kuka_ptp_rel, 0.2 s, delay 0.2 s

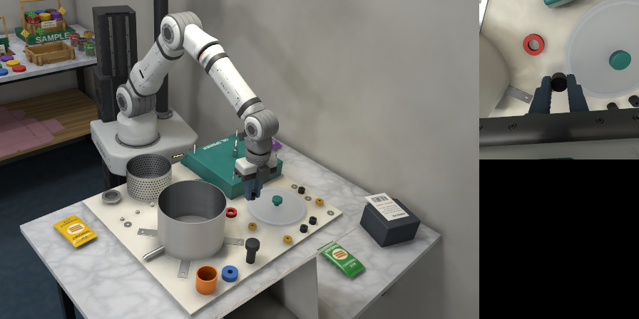R joints -13 34 86 0 61 12, 639 135 101, 0 0 -100, -2 100 0, 20. Torso joints 392. Base. Camera 1457 -464 872, -70 46 -55, 50 86 9

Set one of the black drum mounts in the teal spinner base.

PTP_REL {A1 -1.22, A2 -5.49, A3 6.44, A4 -0.08, A5 -1.29, A6 0.79}
GRIP(15.1)
